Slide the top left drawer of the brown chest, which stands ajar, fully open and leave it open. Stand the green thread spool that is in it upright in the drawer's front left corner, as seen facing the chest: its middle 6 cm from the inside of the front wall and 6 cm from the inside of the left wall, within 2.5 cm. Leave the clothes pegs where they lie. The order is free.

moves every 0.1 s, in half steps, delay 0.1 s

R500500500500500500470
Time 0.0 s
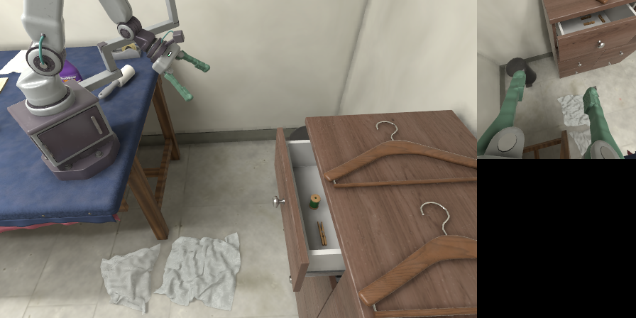C547 R466617434570570490461526412100

R504506491497502503500
R511516478494504507500
R522528458491506514500
R530542441485508521500
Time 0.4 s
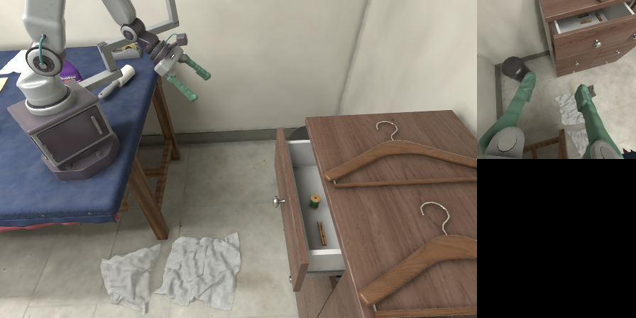C547 R468620430567573486458522412070

R536548432486508525500
R537550428490504526500
R534548432495500523500
R532542440502498519500
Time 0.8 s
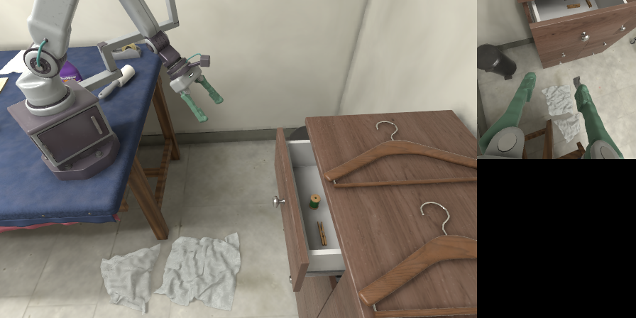C547 R476630416552582477452506413070

R529538447507498516500
R531542444511494513500
R537546439517490508500
R540548433519486504500
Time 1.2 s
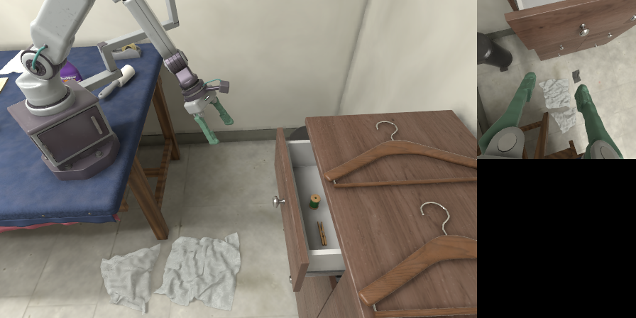C547 R483640403543589485454507411070

R545548430521484499500
R541544438520484492500
R535536445517486488500
R534530452514488485500
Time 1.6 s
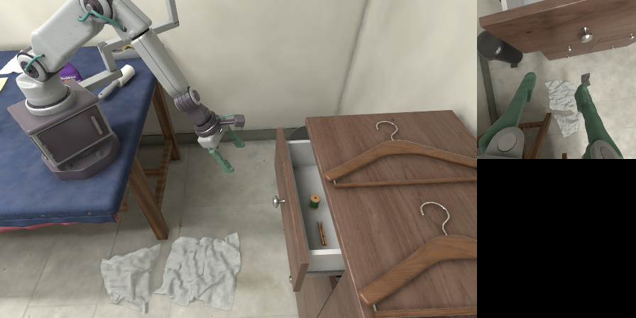C547 R492650389545589504465522409070

R534532452513488478500
R534534448513488472500
R535534446509490469500
R535534446504492466500
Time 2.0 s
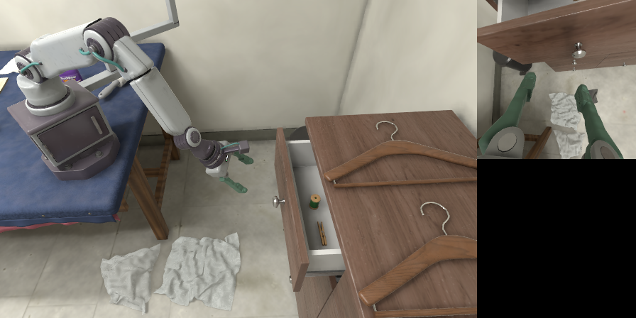C547 R499658378559579517478536409070

R532532450497494467500
R529530455493498470500
R522522466493500478500
R516516475493500486500
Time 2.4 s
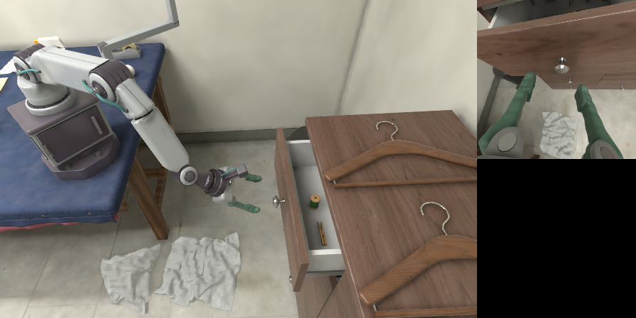C547 R506664367575564518490538408070

R509510486495500493500
hold
hold
hold
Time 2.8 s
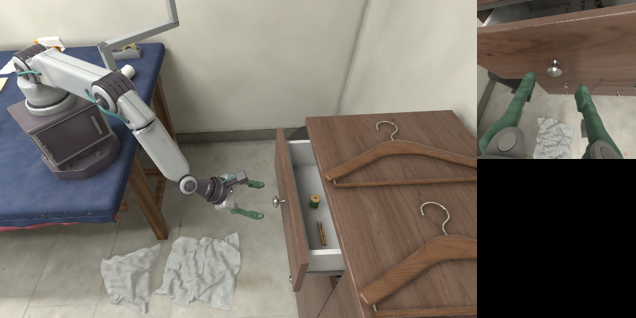C547 R507666365578560517492536407070

R509506504
R523516507
R534526512
R542532514500500500488
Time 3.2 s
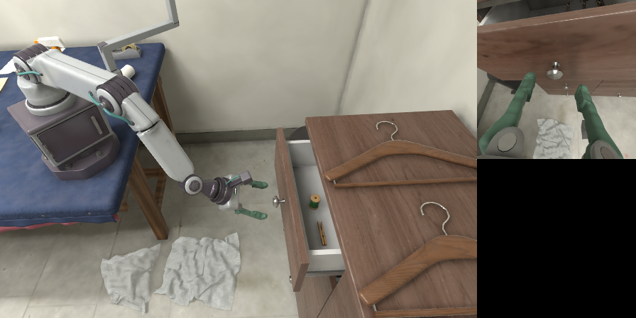C547 R511668366578561517492536407070

R540528513
R530522511500500500479
R523518507
R519514504498502498460
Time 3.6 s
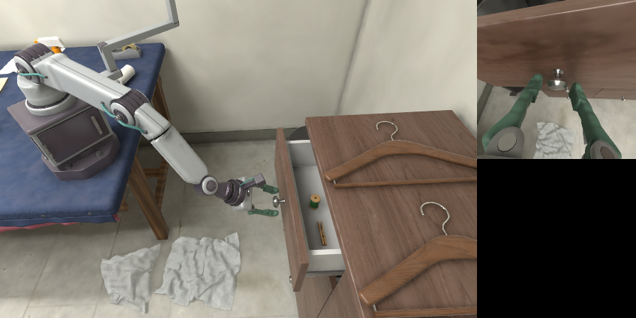C547 R519674368578561517492536407048

R512508503498502498460
R504504501500500500462
hold
hold
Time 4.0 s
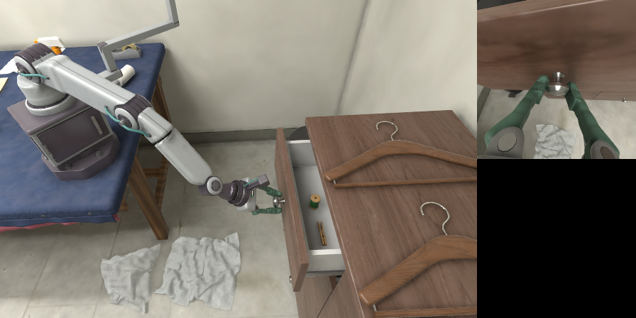C547 R521676369578560517492536407029

R490500500
R473500500
R453500499
R437500498
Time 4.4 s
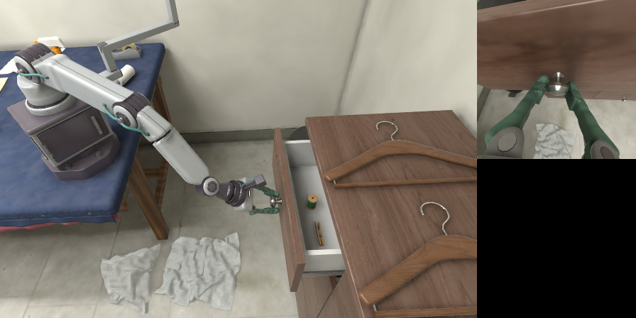C547 R519676369578560516492536407029

R427500498
R420500498
R420500498
R418500498
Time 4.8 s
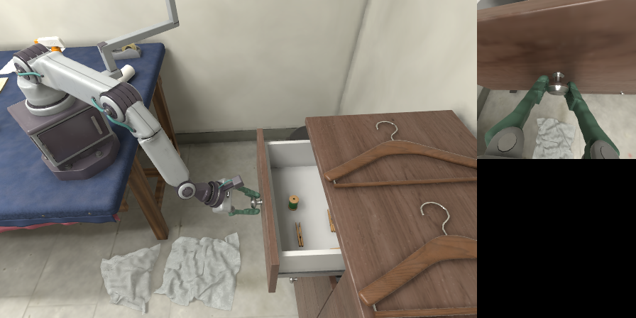C547 R503676369579560516492535407029

R420500498
R418500498
R418500498
R418500498
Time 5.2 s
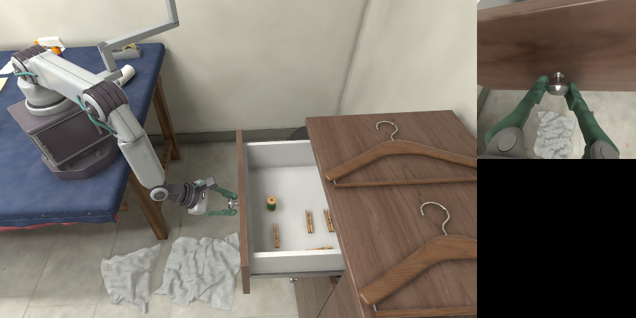C547 R487676368579560516492535407029

R418498498
R418498498
R426498499
R434498499
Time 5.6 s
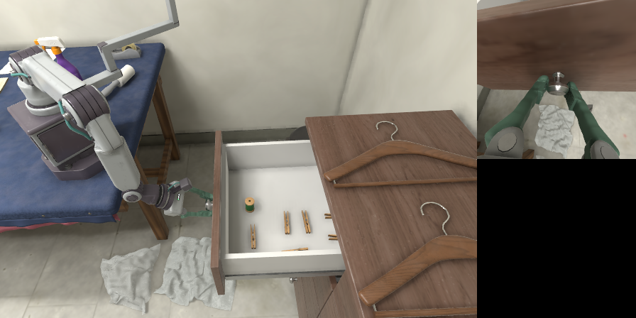C547 R471676368578560516492535407029

R449498499
R461498499
R475498500
R485498501502500500500
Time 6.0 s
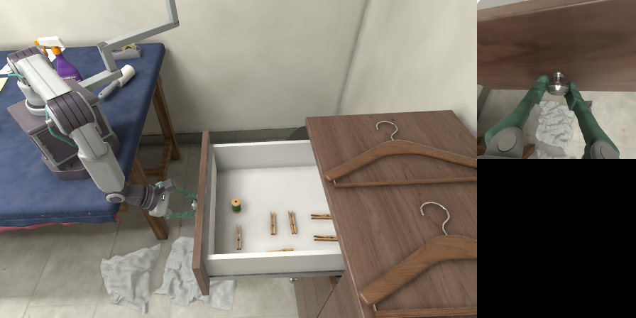C547 R462676368578560516492535407029

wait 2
R490498500
R485498501
R482498500
R480498499
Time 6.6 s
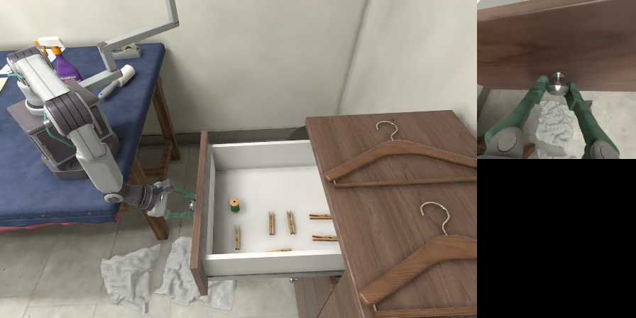C547 R461676368578560516492535407029

R480498499
R480498499
R500500500500500500500
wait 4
R500500500500500500515
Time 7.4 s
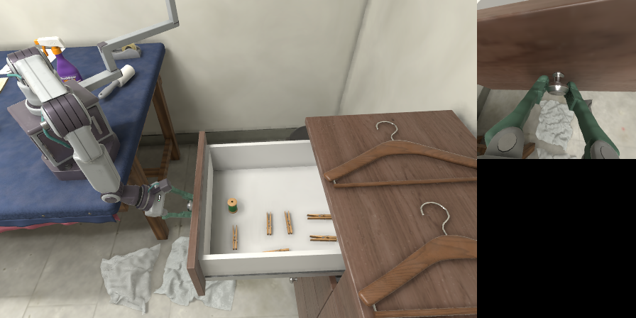C547 R460676368578560516492535407029

hold
hold
hold
R496494499500500500516
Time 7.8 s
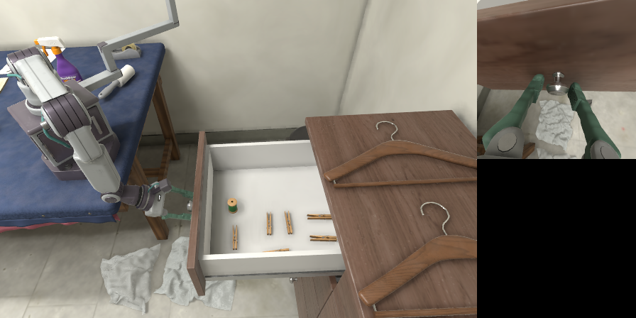C547 R460676368578560516492535407044

R488480499502502500500
R478466499503508503500
R474450498506516512500
R478440499506522520500
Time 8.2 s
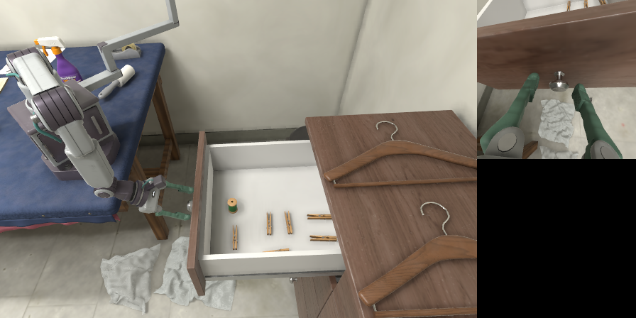C547 R456670367578561514487537408060

R486436499502520525500
R492436498498518528500
R500438500493518531500
R506442499491518531500
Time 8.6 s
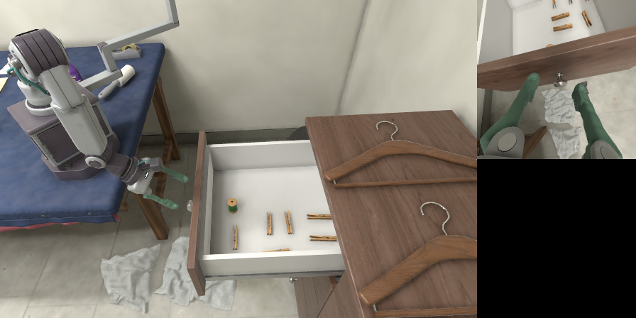C547 R453656367566575503467532411060

R516444500489518530500
R526450502489522528500
R538460503494524525500
R546472504499528522500
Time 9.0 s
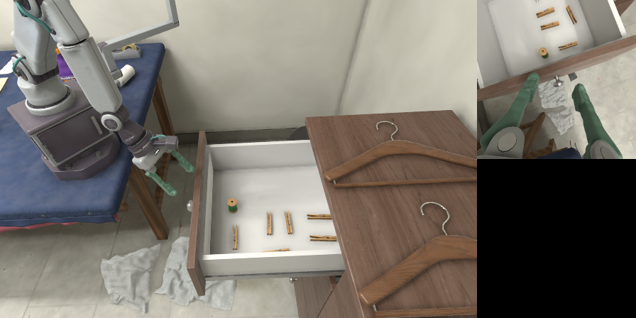C547 R457646367549587489450518415060

R550482505502530519500
R552490506505532515500
R550498505503534513500
R548502505503534513500
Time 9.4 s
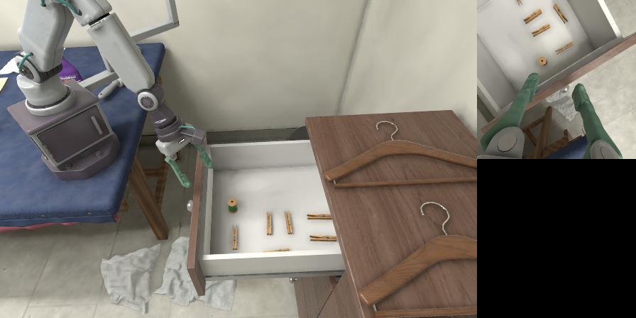C547 R469641369530593481428510432060

R547508503506534512500
R544514504510534510500
R539520507510532509500
R536528506512532509500
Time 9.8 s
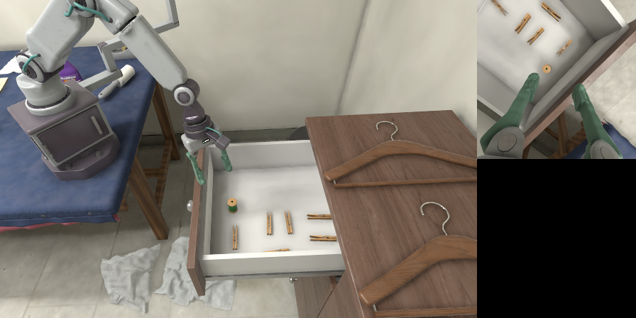C547 R479643370516597480412505453060

R530536505515532507500
R521542505515532507500
R516548504515532507500
R512552503517530506500
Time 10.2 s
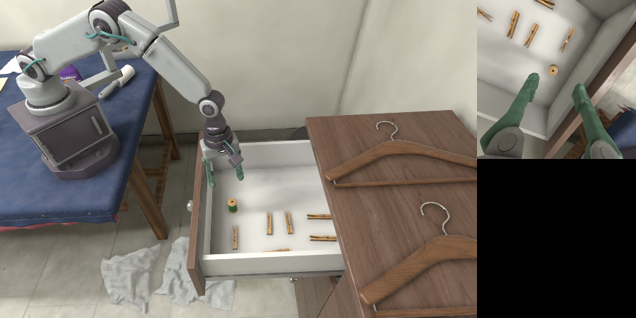C547 R485652371506599488403503477060

R505552503517526506500
R503548503513522505500
R504540501508514502500
R504532501504508501500
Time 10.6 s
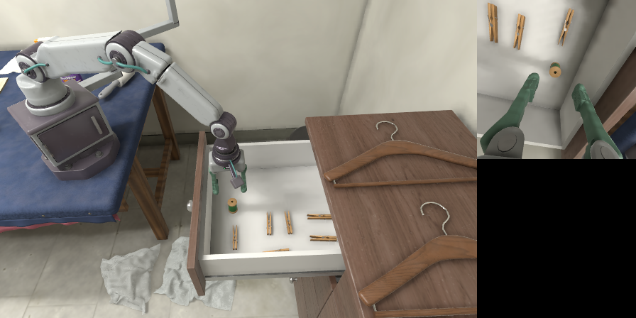C547 R487662372500600499400500496060

R502516500
hold
hold
R500518500
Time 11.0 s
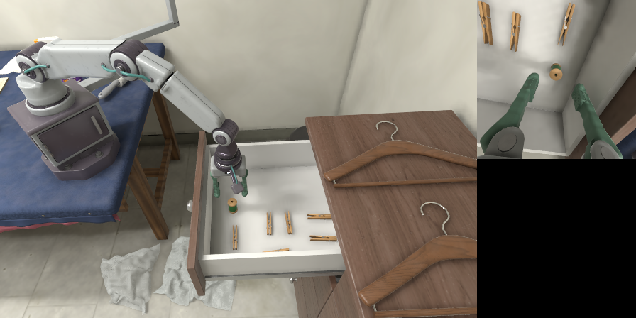C547 R487666372499600500400499498060

R500536498
R502552498
R502558498
R502552500
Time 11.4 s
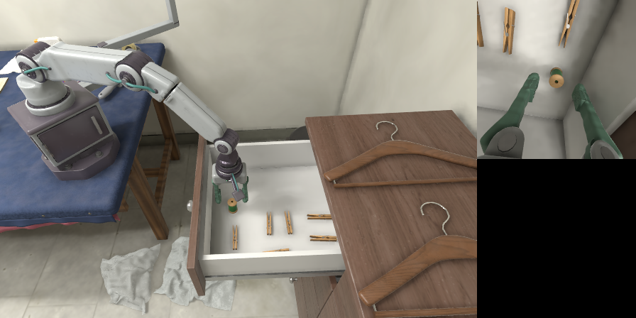C547 R487674372499600500400499498060

R502540500500500498486
R500528500
R500520498
R500512498
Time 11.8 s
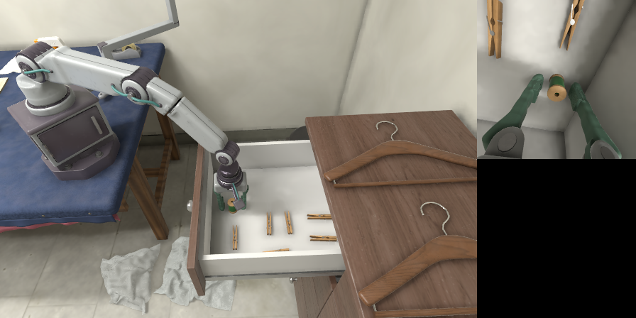C547 R487682372500600501400500498046

hold
hold
R500500500500500500460
R500500500500500500460
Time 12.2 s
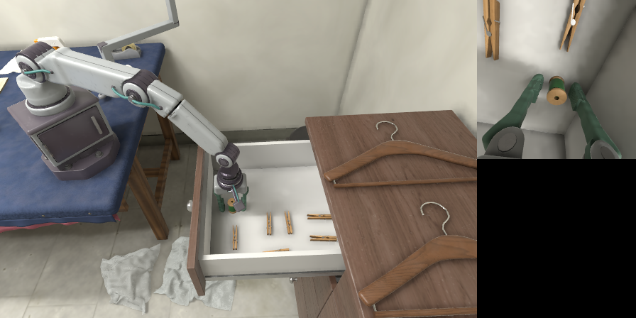C547 R487683372500600500400500498046

R500500500500500500460
R500500500500500500471
hold
hold
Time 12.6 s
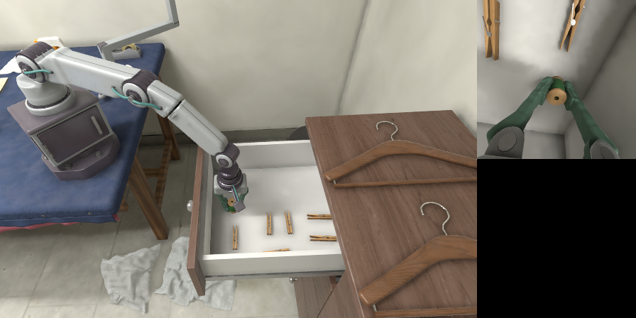C547 R487683372500600500400500498015

R500496500
R502482500
R502468500
R500466500
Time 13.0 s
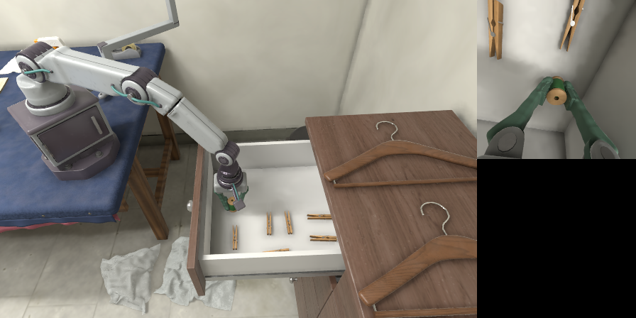C547 R488681372500600500400500498015

R500472500
R500482500
hold
hold
